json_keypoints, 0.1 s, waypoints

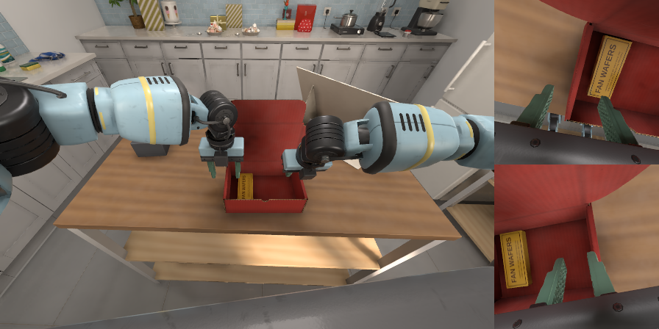R 493 -194 123, 40 -2 -91, -6 -100 0, 30. L 514 14 121, 1 0 -100, -12 -99 0, 61. Base. Head -7 46. Camera 149 -9 533, 69 -8 -72, -11 -99 0
{"right": {"points": [444.1, -191.0, 232.8, 494.2, -168.6, 123.2, 491.1, -218.5, 122.9]}, "left": {"points": [513.4, 13.9, 240.7, 509.4, -26.6, 120.8, 518.9, 54.2, 120.7]}, "base": [0.0, 0.0, 0.000], "head": [-0.115, 0.804]}

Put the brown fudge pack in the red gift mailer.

{"right": {"points": [443.2, -191.8, 233.0, 494.5, -169.5, 124.0, 491.3, -219.4, 123.7]}, "left": {"points": [493.4, 85.2, 239.4, 488.5, 44.9, 119.4, 498.0, 125.6, 119.4]}, "base": [-0.4, 0.7, 0.000], "head": [-0.121, 0.798]}
